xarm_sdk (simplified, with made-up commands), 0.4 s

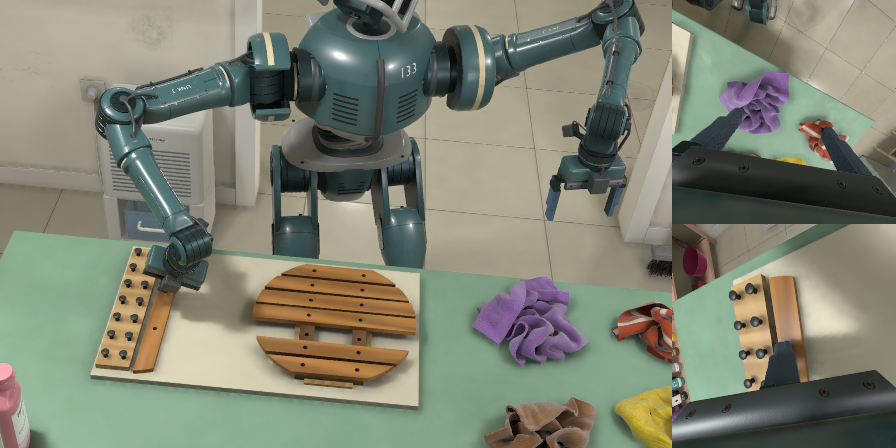R 347 -452 821, -43 -25 -87, 17 92 -35, 0. L 438 338 1018, 0 0 -100, 0 100 0, 110. Base. Camera 1766 -457 2218, -73 18 -66, 18 98 6
right.set_servo_cartesian([346.7, -452.1, 820.9, -158.0, -20.6, 161.3])
right.set_gripper_position(0)
left.set_servo_cartesian([437.5, 338.3, 1018.1, 180.0, 0.0, -180.0])
left.set_gripper_position(850)
base.move(0.0, 0.0, 0.0)

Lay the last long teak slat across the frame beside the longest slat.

right.set_servo_cartesian([348.2, -444.0, 819.9, -158.1, -20.6, 161.4])
right.set_gripper_position(11)
left.set_servo_cartesian([437.5, 338.2, 1018.0, 180.0, 0.0, -180.0])
base.move(0.0, -0.1, 0.0)
